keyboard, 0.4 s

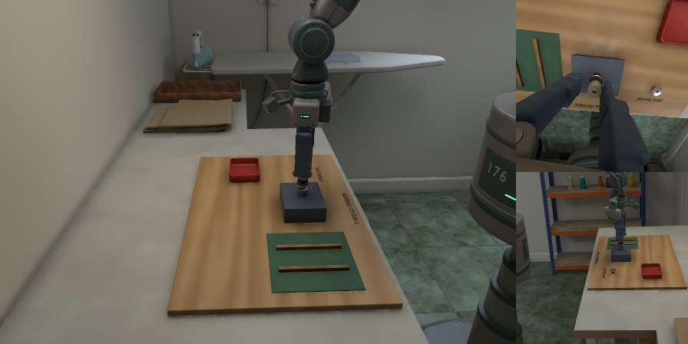R 92 362 755, -1 100 0, 16 0 99, 32. Camera 472, 0 45 89, 100 1 0

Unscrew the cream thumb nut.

> d2 w1 e8
